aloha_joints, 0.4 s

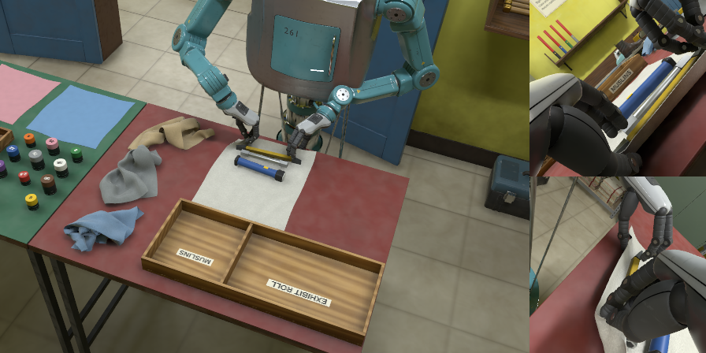R joints 8 32 -29 119 57 -79 -46, 299 -117 799, -5 0 -100, 6 100 0, 0, tips 14 50 121, 23 51 125, 3 55 126. L joints -16 26 -49 119 -57 -35 63, 300 44 785, 46 -20 -87, -79 35 -50, 31, tips 15 -25 124, 21 -71 125, 4 -71 125. Torso joints 321. Base. Camera 1647 282 2025, -69 -17 -70, -29 95 6
[-0.276, 0.456, -0.851, 2.077, -0.988, -0.602, 1.098, 0.32, 0.015, -0.025, 0.124, 0.021, -0.071, 0.125, 0.004, -0.071, 0.125, 0.145, 0.554, -0.511, 2.083, 1.000, -1.372, -0.798, 0.00, 0.014, 0.050, 0.121, 0.023, 0.051, 0.125, 0.003, 0.055, 0.126, 0.321, 0.000, 0.000, 0.000]

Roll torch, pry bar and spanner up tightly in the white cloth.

[-0.261, 0.466, -0.865, 2.073, -0.999, -0.611, 1.122, 0.00, 0.016, -0.041, 0.120, 0.021, -0.058, 0.123, 0.004, -0.062, 0.124, 0.146, 0.555, -0.510, 2.088, 1.000, -1.374, -0.795, 0.00, 0.019, 0.070, 0.109, 0.019, 0.034, 0.116, 0.005, 0.044, 0.120, 0.321, 0.000, 0.000, 0.000]
